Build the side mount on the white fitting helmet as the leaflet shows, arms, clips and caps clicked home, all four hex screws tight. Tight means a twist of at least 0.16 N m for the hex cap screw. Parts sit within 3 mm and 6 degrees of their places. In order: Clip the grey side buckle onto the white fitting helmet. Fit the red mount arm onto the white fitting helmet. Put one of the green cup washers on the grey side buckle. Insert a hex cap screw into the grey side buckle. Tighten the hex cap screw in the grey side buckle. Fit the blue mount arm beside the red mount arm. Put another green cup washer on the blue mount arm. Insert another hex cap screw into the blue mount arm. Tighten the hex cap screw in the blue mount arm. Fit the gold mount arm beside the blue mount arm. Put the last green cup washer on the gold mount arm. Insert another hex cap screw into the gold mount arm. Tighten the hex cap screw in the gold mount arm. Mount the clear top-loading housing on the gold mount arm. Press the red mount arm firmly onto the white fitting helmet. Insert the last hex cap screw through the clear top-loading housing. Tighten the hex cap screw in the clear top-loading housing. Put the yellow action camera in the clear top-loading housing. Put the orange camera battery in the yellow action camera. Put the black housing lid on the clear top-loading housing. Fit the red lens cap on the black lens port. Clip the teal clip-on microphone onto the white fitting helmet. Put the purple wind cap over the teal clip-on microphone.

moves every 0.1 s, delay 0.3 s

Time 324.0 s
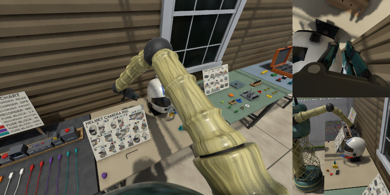C540 R479665451551575542443493582019e511542368 E485540

R495518505
R499508504501500499500
hold
hold
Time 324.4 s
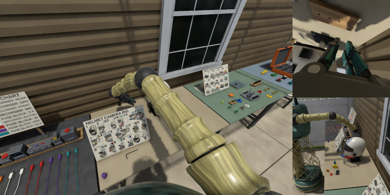C540 R470686457560574531453500589019e501570369 E485540

R500499500500500500500
hold
hold
hold
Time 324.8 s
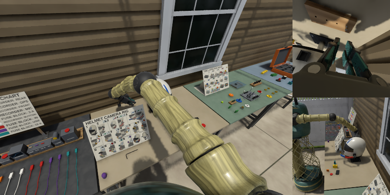C540 R470688458561573532454500589019e500574369 E485540

hold
hold
hold
R500499501
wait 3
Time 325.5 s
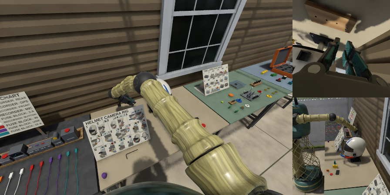C540 R469688458561573531454500589019e500574369 E485540

R503493499501501501500
R506484499501502502500
R510471499502503503500e511465502
R514462497502504504500e515455502
R519450498502506505500
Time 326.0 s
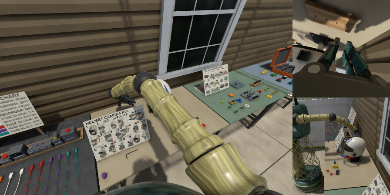C540 R470687458560573531454500589019e501573369 E485540

R522445498503507506500
R526442498503507507500
R529443498503508507500
R532445499503509507500e537450493
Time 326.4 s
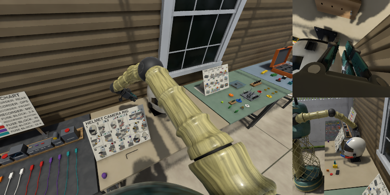C540 R476671457558576531460494591019e508554370 E485540

R534448500503509508512e538453491
R538450501503510508500
R542453501502511508500
R546456501502511509500
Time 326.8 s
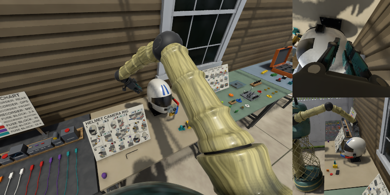C540 R488646457553580529471485595019e523530368 E485540

R548460502503512509500
R551465503503513509500
R553471503503514510500e550482487
R556478503503515510500e550487488
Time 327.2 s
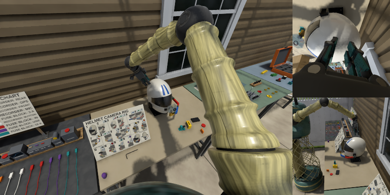C540 R506626457546585525488478597031e544513364 E485540

R558485503502517510500e551493489
R560496503502518511500e551500491
R559506502502519512500e550507492
R555517501501519511500e546513495
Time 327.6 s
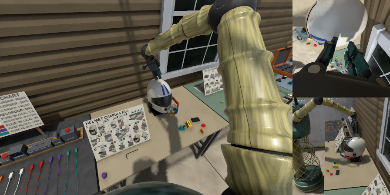C540 R529613458537590521512473595031e567504358 E485540

R550526499501520511500e541518498
R543537498500521511500e536523501
R536545496499520511500e530527504
R527552495499519510500
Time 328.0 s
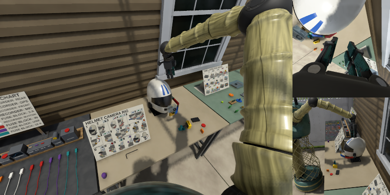C540 R554615459526595514543475587031e588507355 E485540

R518556494499519509500
R509558492498517508500
R503558490498516507500
R499552491499514506500e503527510
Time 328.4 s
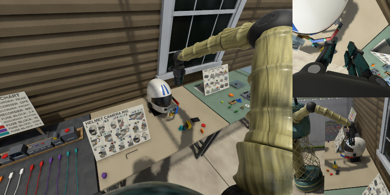C540 R571634457513599507571486569031e602519356 E485540

R498545492499511505500e500523509
R497531494499507503500
R497519496499505502500
R498509497
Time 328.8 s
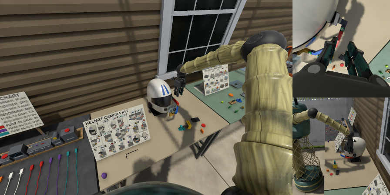C540 R573660453504600501587496549031e605533361 E485540

hold
hold
hold
hold
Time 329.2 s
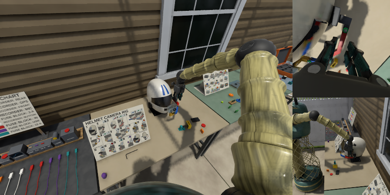C540 R573670452500600500591500542031e605538363 E485540

hold
hold
R498499499
hold
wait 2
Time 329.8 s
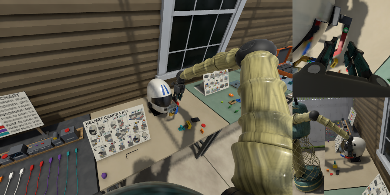C540 R573670452500600500591500542031e605538363 E485540

R500504500
R499509500
R499514500500500501500
R499517501
R500515501
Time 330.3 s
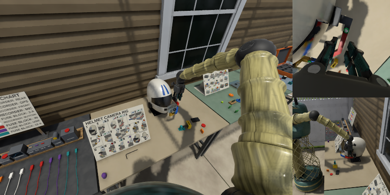C540 R572670452500600500591500542031e605539363 E485540

R499510500
R499505500501500500500
hold
R499499499
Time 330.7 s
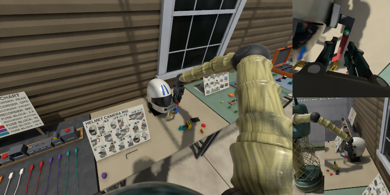C540 R572677452500600500591501542031e604543365 E485540

R499499499500500500469
hold
hold
hold
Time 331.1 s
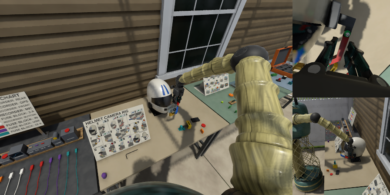C540 R572679452500600500591500542031e604544365 E485540

hold
hold
R499497500
R499496500
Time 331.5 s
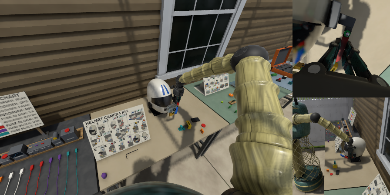C540 R572679452500600500591500542014e604544365 E485540

hold
R499497499
hold
hold
R499497500
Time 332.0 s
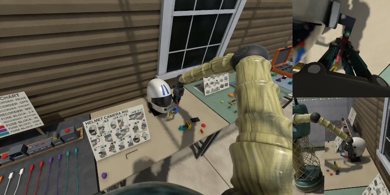C540 R572678452500600500591500542014e604544365 E485540

R499495500
R499493500
R499492499
R499493499
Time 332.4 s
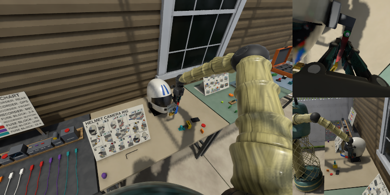C540 R572678452500600500591500542014e604543365 E485540

R500495500
R500497500
hold
hold
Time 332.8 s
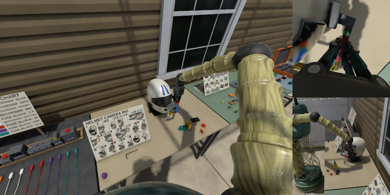C540 R572675452500600501591500542014e605542364 E485540

R499501499
R499503499
R499506499
R499508500
R499507500499500499500
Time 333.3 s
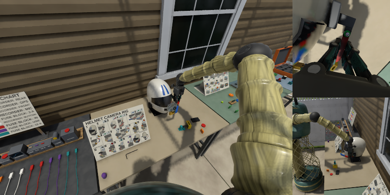C540 R572675452500600501591500542014e605542364 E485540

R499505499498500499500
R499503499498500499500
R500504499498500498500
hold
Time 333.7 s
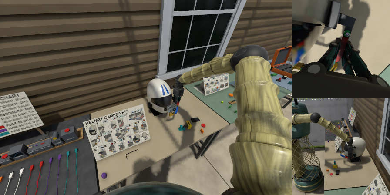C540 R572679452500600500591500542014e604544365 E485540

hold
hold
R500504499e491500504
R500506499498500497500e489502505
Re489503506
